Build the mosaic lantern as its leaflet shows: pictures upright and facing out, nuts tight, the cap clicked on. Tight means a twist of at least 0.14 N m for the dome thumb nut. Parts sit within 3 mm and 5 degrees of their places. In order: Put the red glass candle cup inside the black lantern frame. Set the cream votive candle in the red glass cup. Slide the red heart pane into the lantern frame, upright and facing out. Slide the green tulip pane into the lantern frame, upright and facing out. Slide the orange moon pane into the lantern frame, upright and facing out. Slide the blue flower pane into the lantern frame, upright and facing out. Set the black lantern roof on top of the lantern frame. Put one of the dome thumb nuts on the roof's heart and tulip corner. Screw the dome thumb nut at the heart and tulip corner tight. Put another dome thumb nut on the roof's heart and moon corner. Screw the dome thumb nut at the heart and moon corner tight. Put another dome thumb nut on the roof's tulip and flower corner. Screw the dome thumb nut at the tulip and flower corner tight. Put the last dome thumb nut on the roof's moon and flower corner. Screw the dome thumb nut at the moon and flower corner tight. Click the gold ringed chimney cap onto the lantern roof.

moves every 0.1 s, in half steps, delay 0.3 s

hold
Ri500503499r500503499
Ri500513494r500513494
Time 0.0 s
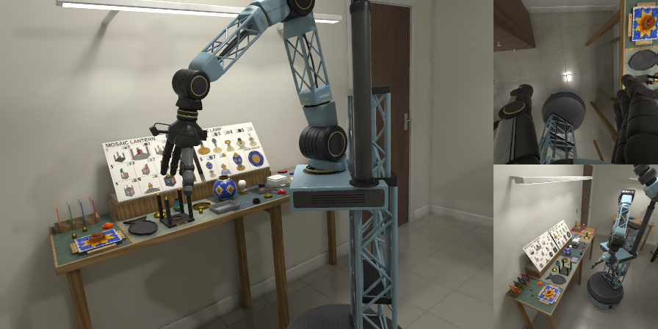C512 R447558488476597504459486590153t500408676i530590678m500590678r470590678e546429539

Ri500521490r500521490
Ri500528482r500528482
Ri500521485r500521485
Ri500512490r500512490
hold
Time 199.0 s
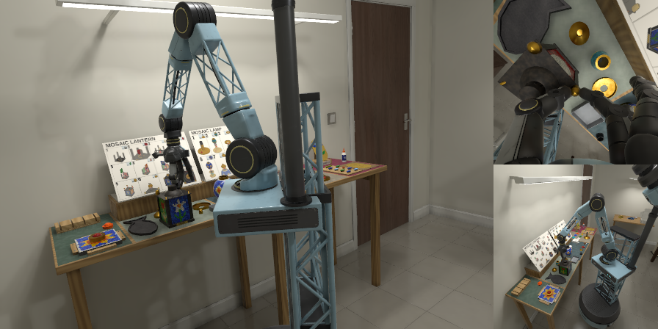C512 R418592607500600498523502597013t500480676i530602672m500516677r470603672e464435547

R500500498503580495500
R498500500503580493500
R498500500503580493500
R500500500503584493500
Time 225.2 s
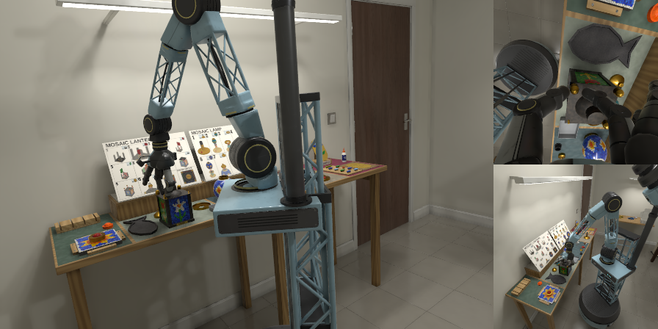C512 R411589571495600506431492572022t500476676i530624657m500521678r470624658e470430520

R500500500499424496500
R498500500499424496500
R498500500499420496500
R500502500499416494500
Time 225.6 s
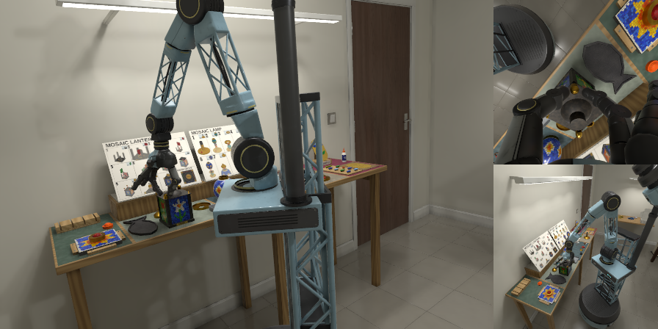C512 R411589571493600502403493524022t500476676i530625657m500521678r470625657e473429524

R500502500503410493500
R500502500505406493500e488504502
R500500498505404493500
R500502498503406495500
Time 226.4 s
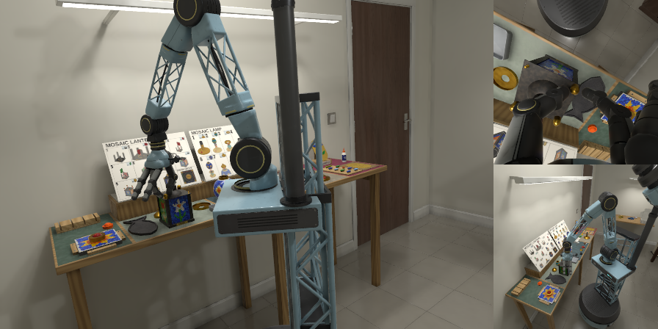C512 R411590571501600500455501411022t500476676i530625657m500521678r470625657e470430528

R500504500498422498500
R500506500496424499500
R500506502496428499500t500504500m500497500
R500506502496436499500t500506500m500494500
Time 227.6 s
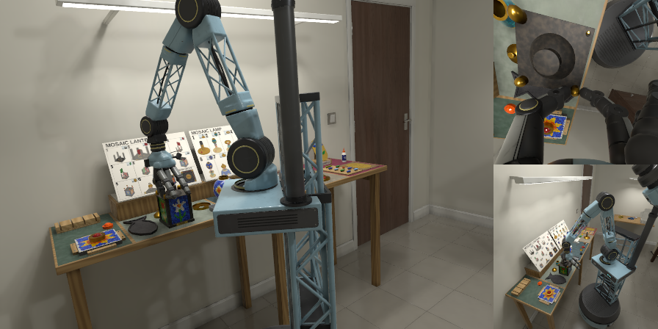C512 R411591571503600497568496427014t500479676i530624658m500517678r470623658e470431534

R502502498505578503500i500492506r500492506
R500504498504580501500i500492505r500492505e493500481
R500504498502582500500i500492505r500492505
R500502498502584500500
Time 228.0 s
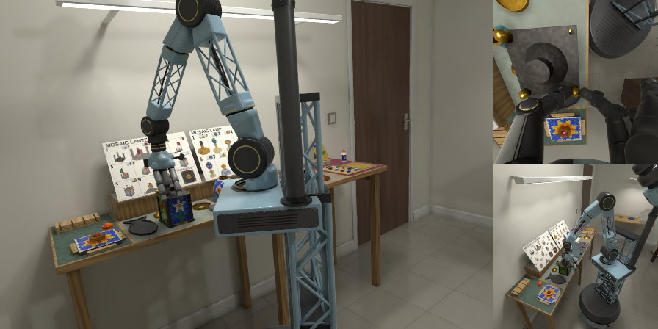C512 R411591571501600499539499408014t500480676i530614665m500517678r470614665e470431532

R500502500500586500500i500495503r500495503
R500502500498590500500
R500502500496596503500
R500502500495600505500
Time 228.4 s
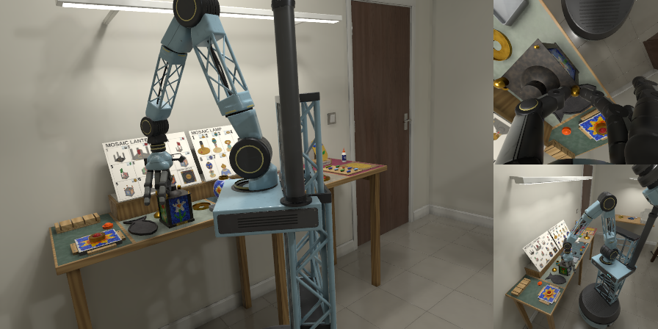C512 R411591571501600501479502402014t500480676i530606671m500517678r470606671e469431529

R500500500495602505500
R500500500495600507500e500500486
R500500500497594507500
R500500500499588506500
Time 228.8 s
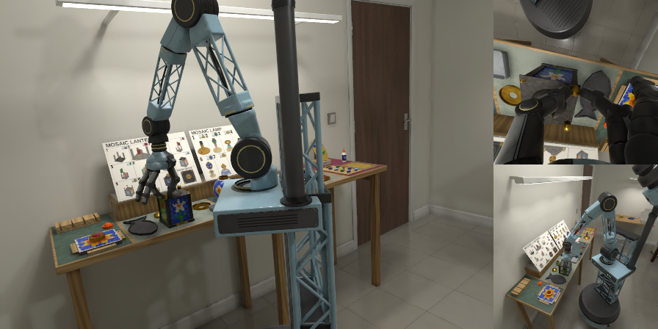C512 R411591571499600499420498440014t500479676i530603672m500517678r470603672e468431528

R500500500499584506500
R500500500501580506500
R500500500501578504500
R498500500500576502500
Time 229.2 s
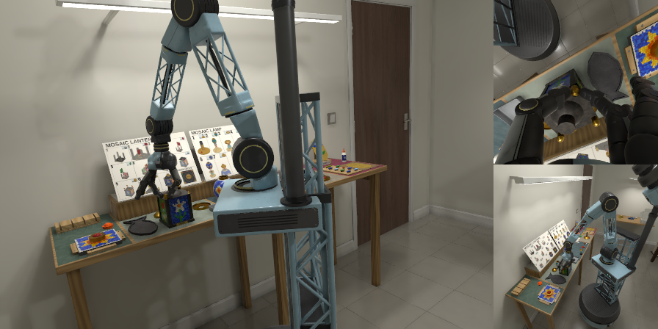C512 R411591571494600500400494505014t500479676i530603672m500517678r470603672e468431525

R498500500500576500500
R498500500500576500500e480506465
R498500500500580500500
R498500500500584500500
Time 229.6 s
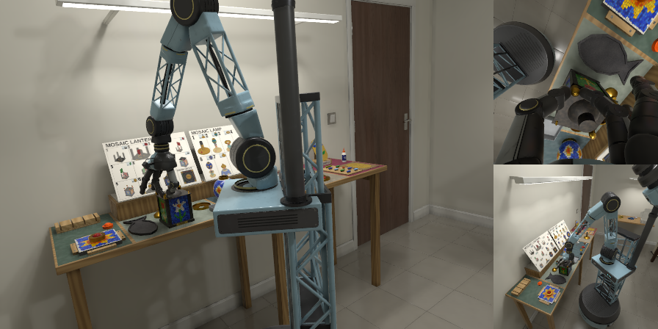C512 R411591571494600505420492559014t500480676i530603672m500517678r470603672e469430521

R498500500500586500500
R498500500502590500500e458520442
R498500500502596500500
R498500500500604500500
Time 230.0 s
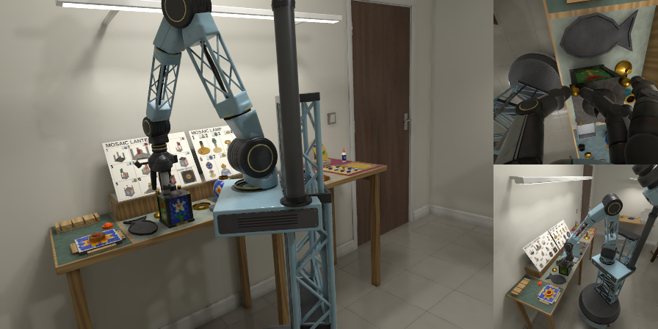C512 R411591571498600508469492595014t500480676i530603672m500517678r470603672e464432513

R498500502500608500500e433542426
R500500502500610500500
R500500500500610500500
R500500502500608500500
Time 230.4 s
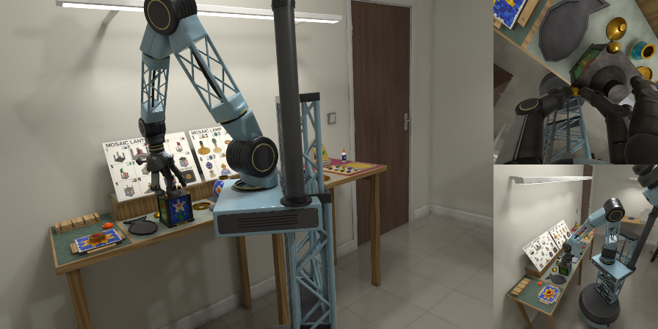C512 R411591571504600508542492590014t500480676i530603672m500517678r470603672e454437500

R500500502498608500500
R500502502498608500500
R500502502498608502500e440562457
R502502500501608504500
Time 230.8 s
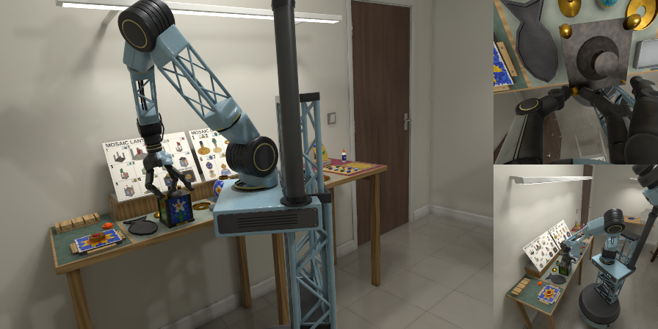C512 R411591571508600503595491531014t500480676i530603672m500517678r470603672e439448486

R502502500503608506500
R502502500503604508500
R502502498505596505500
R502504498505586503500
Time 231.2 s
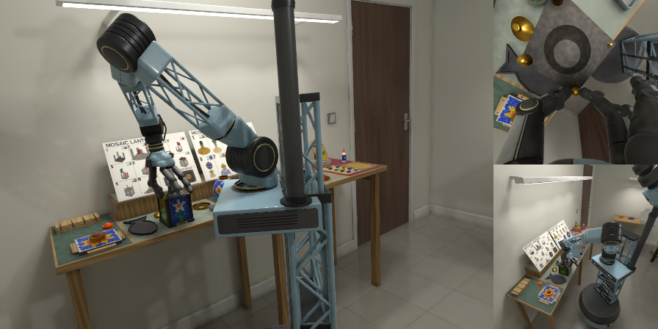C512 R411591571505600498587494451013t500480676i530603672m500517678r470603672e427461476

R500504498505566503500
R500502500500522502500
R502502500498474498500t500503499m500496499
R502498502495434497500t500501500m500499500e517460530
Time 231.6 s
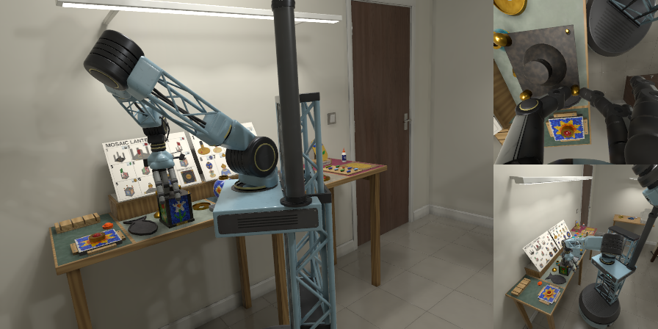C512 R411591571500600500536500407013t500480676i530603672m500516678r470603672e420473467

R502494500495410495500t500499500m500501500
R500492502495398493500
R500490500495392493500t500499500m500501500
R500492500497392494500t500499500m500502500
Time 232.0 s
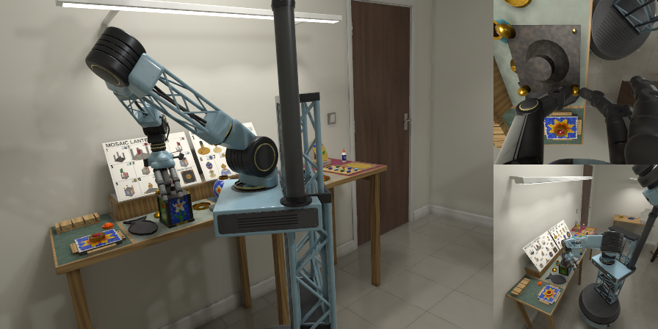C512 R411591571501600498558498419014t500479676i530603672m500517678r470603672e421471468

R500496502499394496500t500497500i500503498m500504500r500503498
R498498500502392498500i500510494r500510494
R498498500502388498500i500515490r500515490
R502498500502388500500i500515490r500515490
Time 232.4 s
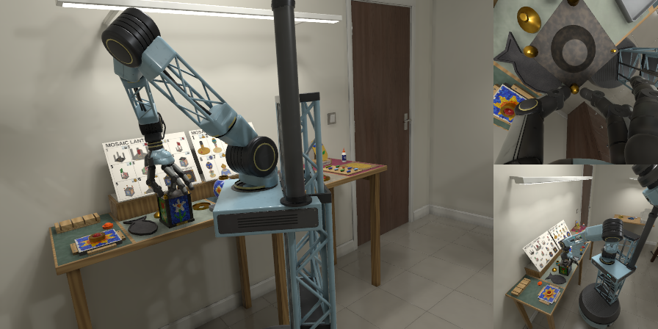C512 R411589571508600499599492486016t500478676i530603672m500518678r470603672e430458478

R502500500500388500500i500512491r500512491
R500500500500390500500i500507494r500508494
R500500500500392500500i500504497
R500500500500396500500i500502498r500502498
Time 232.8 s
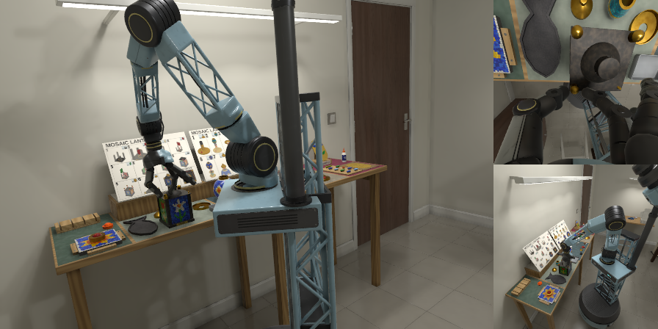C512 R411589572507600506576491564022t500476676i530619662m500521678r470619662e444445488

R502500500500400500500
R500500498500404502500
R500498498500410502500r500501499
R502498500500416500500
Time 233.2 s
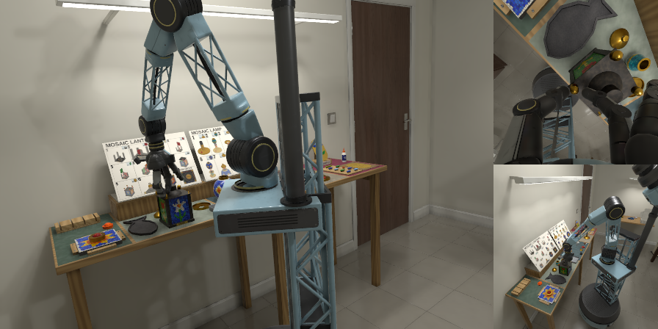C512 R411589572501600508506492599022t500476676i530623658m500521678r470624658e458435503

R502500500500420500500
R500500500500424500500
R500500502500426500500
R500500502500426500500
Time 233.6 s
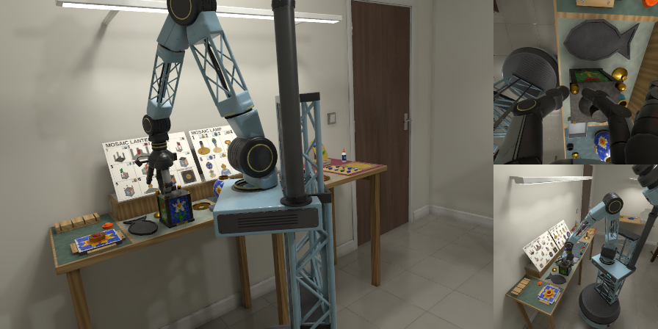C512 R411589571496600507442492581022t500476676i530625657m500521678r470625657e467431515

R500500500500424498500
R500500500500422498500
R498500500499420496500e492502511
R500500500499418494500
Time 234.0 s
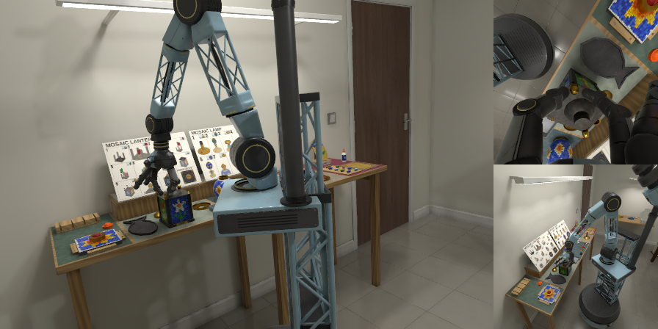C512 R411589571493600503407492537022t500476676i530625657m500521678r470625657e471430522

R500502498501414492500
R498502500503408493500
R498500500503404493500
R500500500505404495500
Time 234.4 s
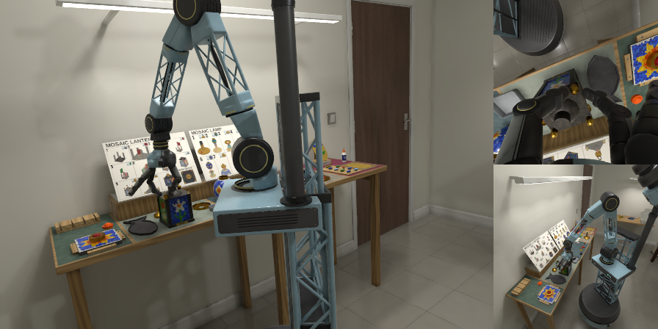C512 R411589571496600499403496476022t500476676i530625657m500521678r470625657e470430525

R502502498505404495500
R502502498504406497500
R500500500502410500500
R502500500500416500500
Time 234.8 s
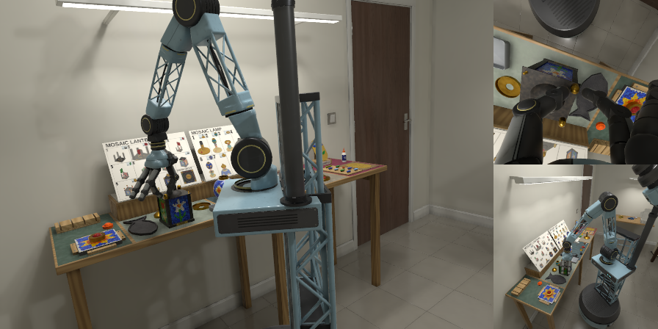C512 R411590571500600500443500418022t500476676i530625657m500521678r470625657e469430527

R502502500498420498500
R500504500496422499500
R500506502496424499500t500503499m500499500
R500506502496430499500t500506499m500495500e491504508
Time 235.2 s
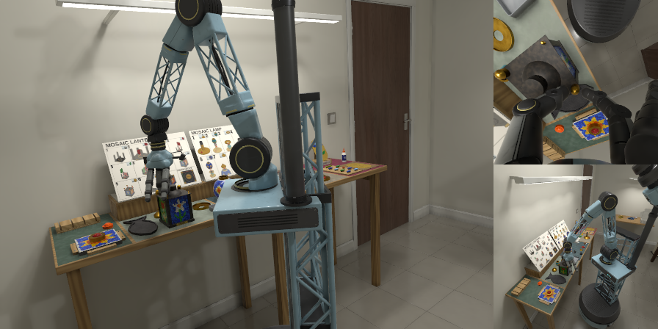C512 R411590571501600501506501400022t500476676i530625657m500521678r470625657e471430529

R500506500496442499500
R500504500498466498500t500505500m500495500
R500502500500488500500t500499500m500495500
R500502500500498500500t500502499i500499501m500497499r500499501
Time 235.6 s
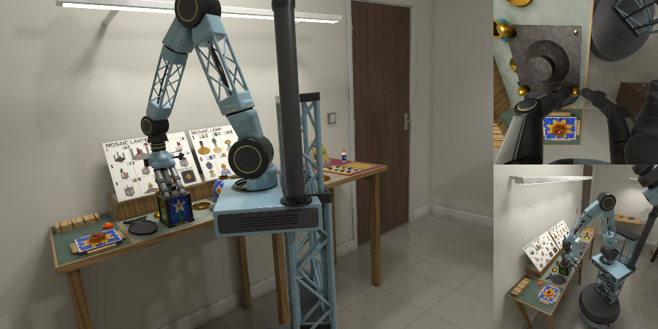C512 R411591571502600498558497418017t500479676i530625657m500519678r470625657e470431532

Rt500504498i500494505m500493497r500494505
R500502500t500506498i500493506r500493506
R500502500500504500500i500493506m500493497r500493506
R500502500502530502500i500492506r500492506
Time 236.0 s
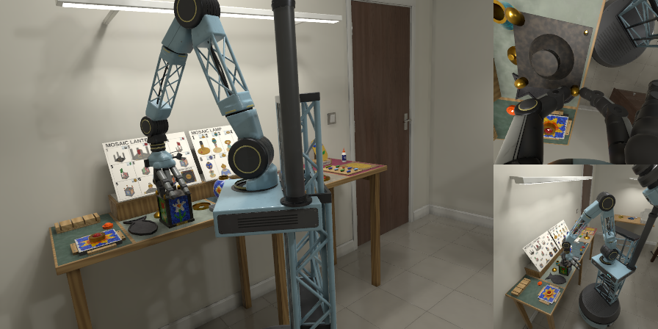C512 R411591571502600498566497425015t500479676i530624657m500517679r470624657e469431532

R500502498505560503500i500492506r500492506
R502502498504576501500i500493505r500492506
R500502498504580501500i500493504m500493498r500492505
R500502498504582501500
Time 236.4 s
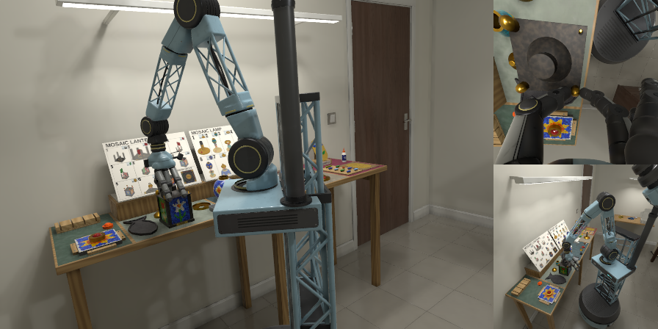C512 R411592571501600498554498416014t500480676i530615665m500517678r470615665e469431532

R500502498502586502500i500496503r500497502
R500502500500588500500i500495503r500496502e485504484
R500502500496590501500
R500500500496596503500i500499501r500498501
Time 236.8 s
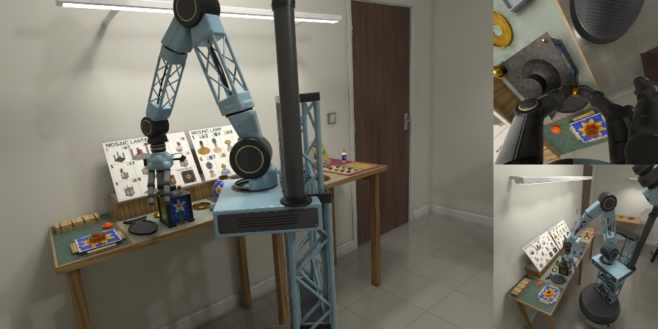C512 R411592571500600502496502400014t500480676i530607670m500516678r470606670e469431529

R500500502494600503500i500499500m500494498r500499501
R500500500495600505500
R500500500495596507500i500500499
R500500500497592509500i500499500e504498485
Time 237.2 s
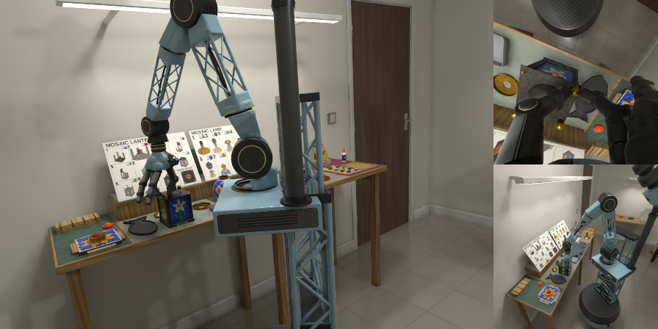C512 R411591571500600500432500426014t500479676i530605672m500516678r470604672e467431526

R500500500499588506500r500500499
R500498498499584506500
R500498500501582504500
R500500500501580504500
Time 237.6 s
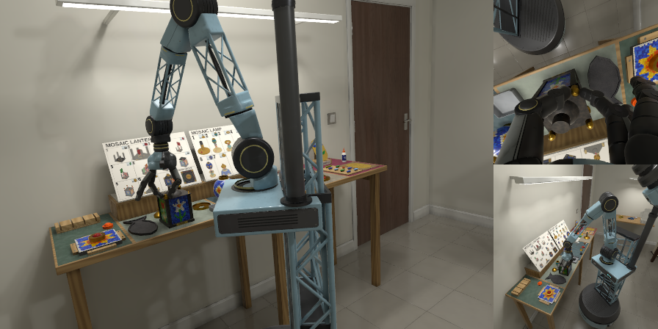C512 R411591571495600500401495489014t500480676i530603672m500516678r470603673e467431524

R498500498500580502500
R498500500500578500500e480506463
R498500500500578500500
R498500498500582500500
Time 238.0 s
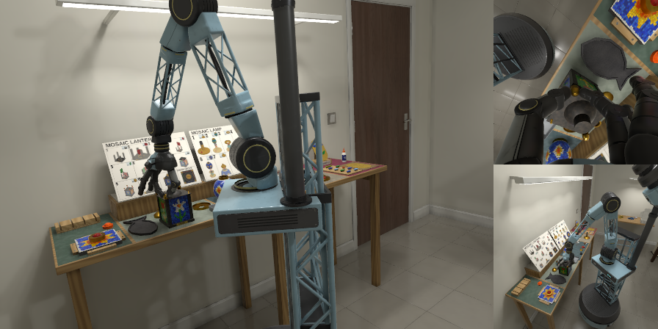C512 R411591571493600504413492549013t500480676i530602672m500516678r470603672e468431520

R498500500500586500500e463516445
R498500500500592500500
R498500500500596500500
R500500502500600500500
